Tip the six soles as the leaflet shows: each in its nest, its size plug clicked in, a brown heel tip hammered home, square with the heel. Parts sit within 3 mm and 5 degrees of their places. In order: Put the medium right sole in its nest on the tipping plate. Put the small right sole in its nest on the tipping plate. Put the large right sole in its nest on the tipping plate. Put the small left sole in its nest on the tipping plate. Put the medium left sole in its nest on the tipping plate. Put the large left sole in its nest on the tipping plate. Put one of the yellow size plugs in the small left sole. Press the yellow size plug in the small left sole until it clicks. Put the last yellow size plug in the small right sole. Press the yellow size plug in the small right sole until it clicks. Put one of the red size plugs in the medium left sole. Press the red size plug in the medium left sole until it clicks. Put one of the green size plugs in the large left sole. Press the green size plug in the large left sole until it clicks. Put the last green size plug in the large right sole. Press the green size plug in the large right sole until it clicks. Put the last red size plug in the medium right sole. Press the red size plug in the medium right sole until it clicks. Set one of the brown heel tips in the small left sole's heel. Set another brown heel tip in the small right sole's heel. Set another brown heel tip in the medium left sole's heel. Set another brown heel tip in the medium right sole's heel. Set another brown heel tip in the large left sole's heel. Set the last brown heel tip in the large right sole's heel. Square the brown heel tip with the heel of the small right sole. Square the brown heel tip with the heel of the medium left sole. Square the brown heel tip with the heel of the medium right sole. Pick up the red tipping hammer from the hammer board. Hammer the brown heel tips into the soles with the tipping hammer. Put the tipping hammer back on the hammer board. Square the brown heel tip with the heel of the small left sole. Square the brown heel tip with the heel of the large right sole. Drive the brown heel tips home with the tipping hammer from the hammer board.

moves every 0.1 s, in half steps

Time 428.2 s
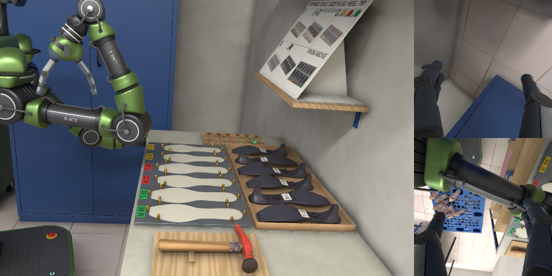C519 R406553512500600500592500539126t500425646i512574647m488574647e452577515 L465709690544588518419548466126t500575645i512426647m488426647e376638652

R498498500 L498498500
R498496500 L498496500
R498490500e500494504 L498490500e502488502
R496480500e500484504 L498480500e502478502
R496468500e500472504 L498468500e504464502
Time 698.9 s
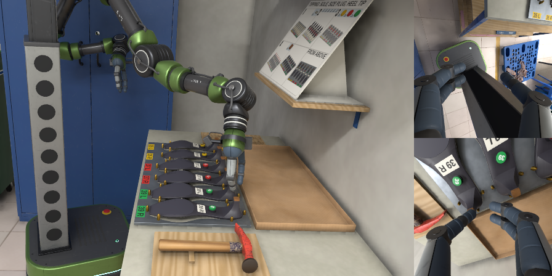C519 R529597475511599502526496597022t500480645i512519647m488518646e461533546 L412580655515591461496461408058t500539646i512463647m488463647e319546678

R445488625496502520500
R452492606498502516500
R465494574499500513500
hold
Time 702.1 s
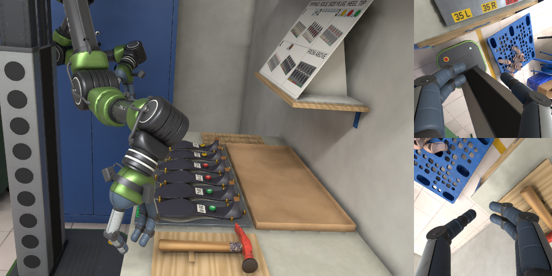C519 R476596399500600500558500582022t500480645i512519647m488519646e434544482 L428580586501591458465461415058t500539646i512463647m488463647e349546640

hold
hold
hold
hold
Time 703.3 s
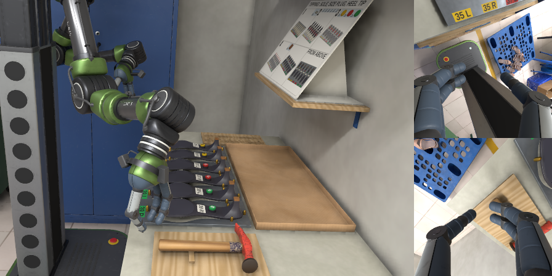C519 R482595419505600500553497585022t500480645i512519647m488519646e431550494 L428580587501591458465461415058t500539646i512463647m488463647e349546640

R541500643502488490500
R541498645502488490500
R541498645502488488500
R541498645502488488500
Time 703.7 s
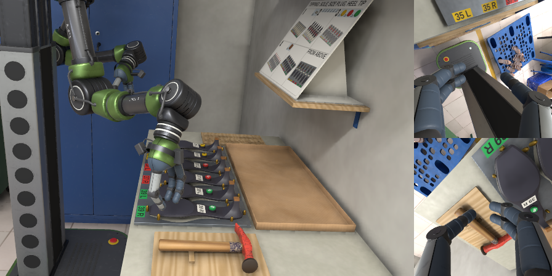C519 R489595442510599501547494588022t500480645i512519647m488519646e425555507 L428580587501591458465461415058t500539646i512463647m488463647e349546640

R541500643502488488500
R541500643502488490500
R541500643502488490500
R541500645502488490500
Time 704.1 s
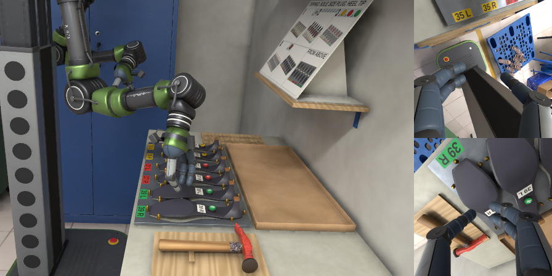C519 R495596462515599502541492591022t500480645i512519647m488519646e419557515 L428580587501591458465461415058t500539646i512463647m488463647e349546640

R543500643502488488500
R543500643504488488500
R543500643504486488500
R541500643504486490500
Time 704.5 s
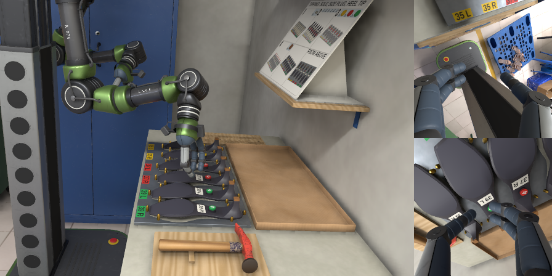C519 R503596488521598505533488594022t500480645i512519647m488519646e415557520 L428580587501591458465461415058t500539646i512463647m488463647e349546640

R541500643502488490500
R541500643502488488500
R543500643502488488500
R543500643502488488500
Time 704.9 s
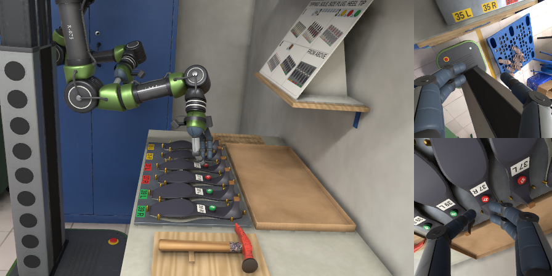C519 R510596511527596506526486595022t500480645i512519647m488519646e415557522 L428580587501591458465461415058t500539646i512463647m488463647e349546640

R543500643504488490500
R543500643504488490500
R543498643504486490500
R543498643502486488500
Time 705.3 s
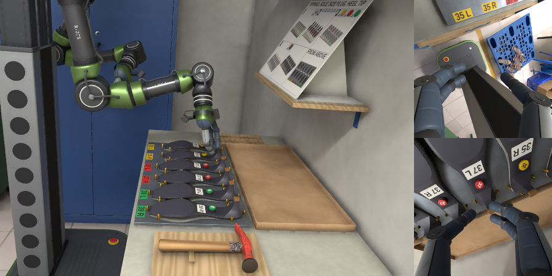C519 R517596534531594509519484597022t500480645i512519647m488519646e420557526 L428580587501591458465461415058t500539646i512463647m488463647e349546640

R541498643502486488500
R539502637502488488500
R531514611502490492500
R522526579
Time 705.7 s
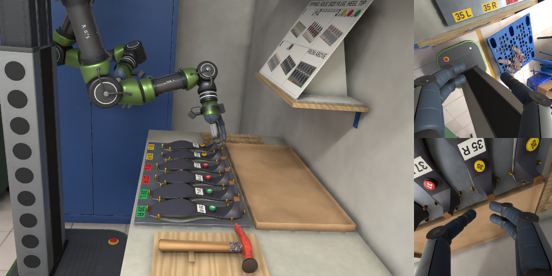C519 R523597555536593512512483598022t500480645i512519647m488519646e426555531 L428580587501591458465461415058t500539646i512463647m488463647e349546640

R511526542502496496500
R504516518502498498500
hold
hold
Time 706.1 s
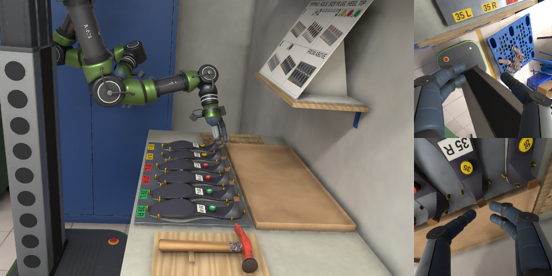C519 R524600559537592513511482598022t500480645i512519647m488519646e428554533 L428580587501591458465461415058t500539646i512463647m488463647e349546640

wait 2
R498498500
R496502500
R494510500
R494516500
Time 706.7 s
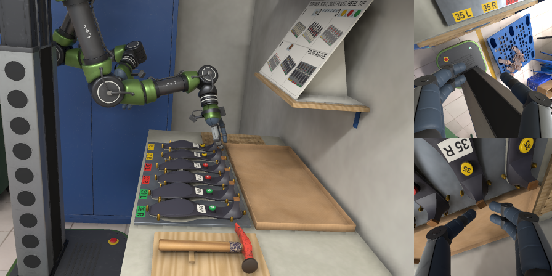C519 R524601559537592513511482598022t500480645i512519647m488519646e428554533 L428580587501591458465461415058t500539646i512463647m488463647e349546640

R496518500
R496514500
R498510500
hold
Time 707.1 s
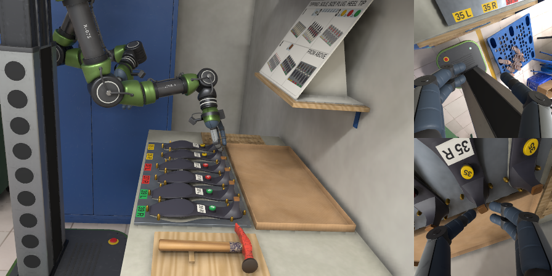C519 R524603559537592513511482598022t500480645i512519647m488519646e427555533 L428580587501591458465461415058t500539646i512463647m488463647e349546640

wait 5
R498498498
hold
hold
Rt500505500i500495500m500496500
hold
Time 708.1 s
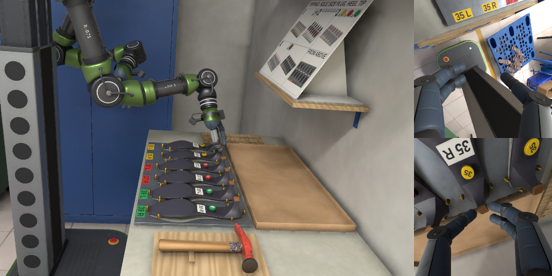C519 R524604559537592513511482598018t500482645i512517647m488517646e427555533 L428580587501591458465461415058t500539646i512463647m488463647e349546640

Rt500505500i500495500m500496500
Rt500505500i500495500m500496500
Rt500505500i500495500m500496500
Rt500499500i500499500m500496500
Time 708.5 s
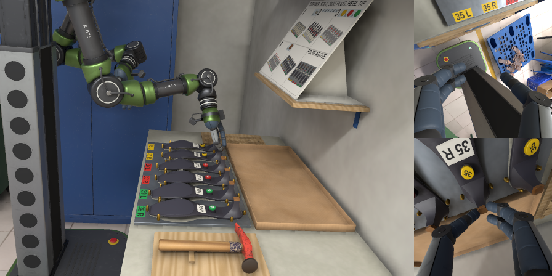C519 R524603559537592513511482598009t500487646i512513647m488512646e427555533 L428580587501591458465461415058t500539646i512463647m488463647e349546640

Ri500500499m500496500
Rt500499499m500496500
Rm500495500
Rm500495500
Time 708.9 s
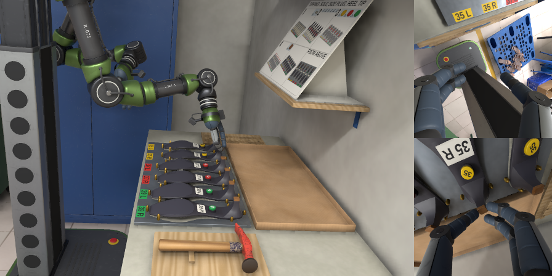C519 R524604559537592513511482598009t500485645i512514647m488507647e427555533 L428580587501591458465461415058t500539646i512463647m488463647e349546640

Rm500500499
Rt500504499i500497499m500499499
Rt500506498i500495498m500498498
hold
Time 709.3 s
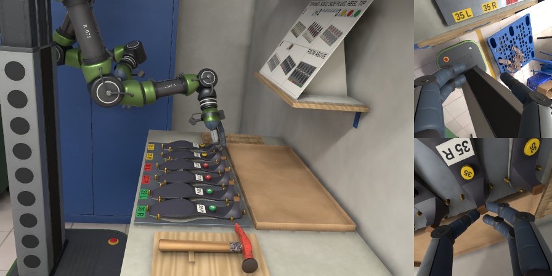C519 R524604559537592513511482598005t500487645i512514646m488505645e427555533 L428580587501591458465461415058t500539646i512463647m488463647e349546640

Ri500494498
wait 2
R496498498500506500500
R496498498500514500500
R496496500500520500500
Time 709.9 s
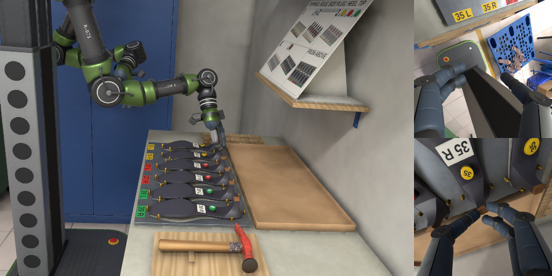C519 R524604558537592512513482597005t500487644i512513646m488504644e427555533 L428580587501591458465461415058t500539646i512463647m488463647e349546640

R498496500500520500500
R498496500500514500500
hold
hold
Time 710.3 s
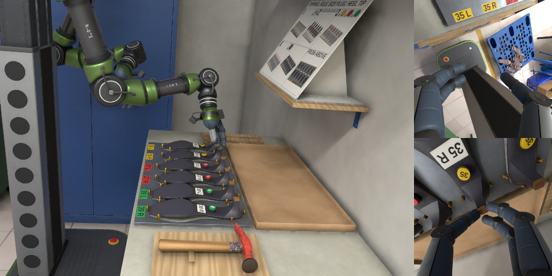C519 R524603558538592509522482596005t500487644i512513646m488504644e429554534 L428580587501591458465461415058t500539646i512463647m488463647e349546640

hold
Rt500503499i500496499
Rt500501500i500499500
Rt500499500i500501500m500501500
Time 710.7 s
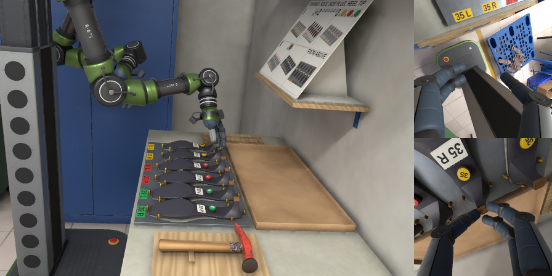C519 R524603558538592509522482596005t500487645i512514647m488504644e429554534 L428580587501591458465461415058t500539646i512463647m488463647e349546640

Rt500498500i500502500m500503500
Rt500496500i500503500m500504500
Rt500495500i500504500m500505500
Rm500510501
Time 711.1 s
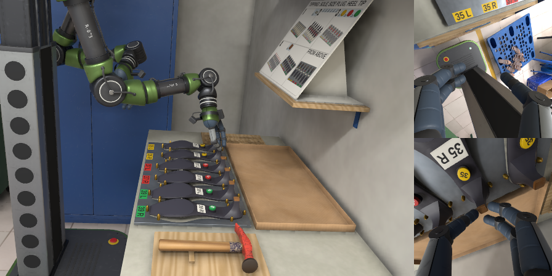C519 R524603558538592509522482596011t500484645i512516647m488507644e429554534 L428580587501591458465461415058t500539646i512463647m488463647e349546640

Rm500510502
R498496498t500498501m500508502
R498478496
R500458488500498502500
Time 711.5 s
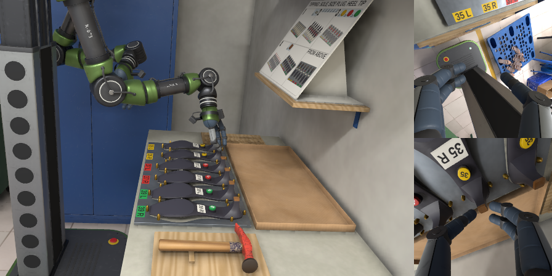C519 R524603558538592509522482596021t500480645i512519647m488517646e429554534 L428580587501591458465461415058t500539646i512463647m488463647e349546640

R505456456498492506500m500501500
R510464420498484512500m500501500
R515480390496478518500
R515490382496478520500
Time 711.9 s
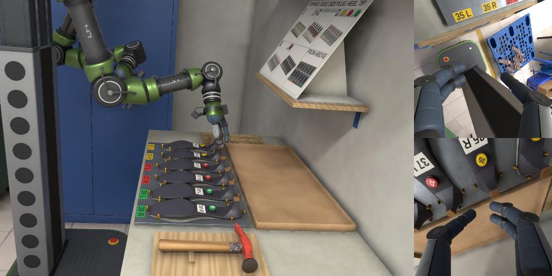C519 R525597551533594510518484597022t500480646i512519647m488518646e430554531 L428580587501591457465461415058t500539646i512463647m488463647e349546640

R512508404496482516500
R508524436498488510500
R501524466
hold
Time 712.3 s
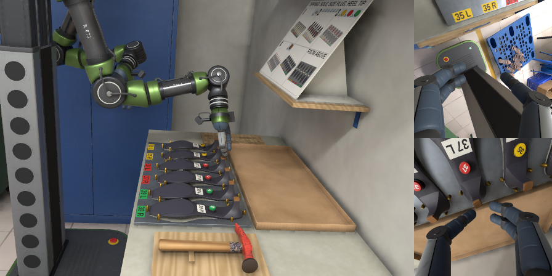C519 R527599536524596511509486599022t500480646i512519647m488519646e432554528 L428580587501591458465461415058t500539646i512463647m488463647e349546640

hold
R498500498498500500500
hold
R500500500
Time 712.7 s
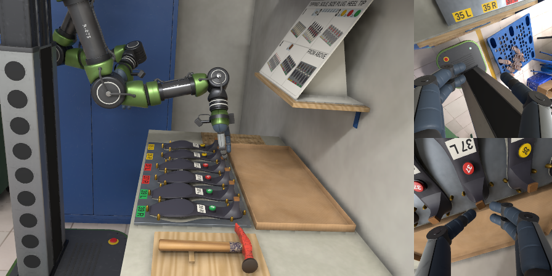C519 R527600535524597511509487599022t500480646i512519647m488519646e432554528 L428580587501591458465461415058t500539646i512463647m488463647e349546640

hold
hold
R498504498
R496512496500502500500
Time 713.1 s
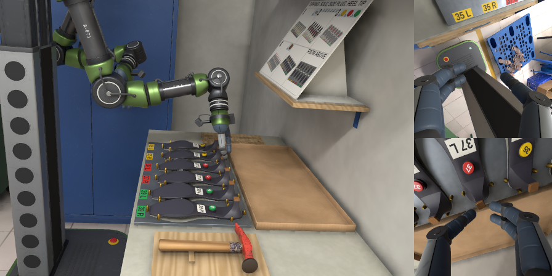C519 R527600535524597510509487599022t500480646i512519647m488519646e432554528 L428580587501591458465461415058t500539646i512463647m488463647e349546640

R496518496
R498518498
R498514498
hold
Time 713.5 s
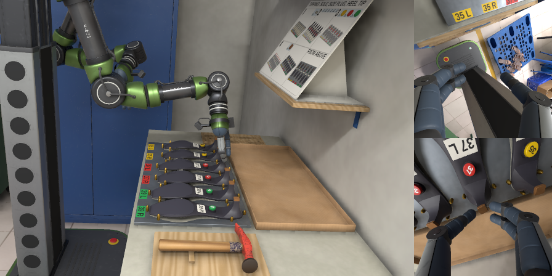C519 R527603535523597510510487599022t500480646i512519647m488519646e431554528 L428580587501591458465461415058t500539646i512463647m488463647e349546640

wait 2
R498498500
hold
Rt500505500i500495500m500495500
hold
